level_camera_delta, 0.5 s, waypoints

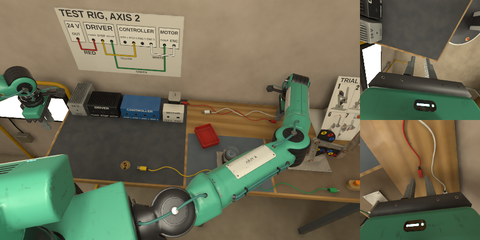R 515 808 678, 1 100 -1, 25 1 97, 26. L -466 679 502, -1 100 -1, 9 -1 -100, 26. Base. Camera 863, 3 79 62, 100 -4 0

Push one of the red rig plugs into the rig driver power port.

R492543504501503500500 L500499500500500499500 B500501500
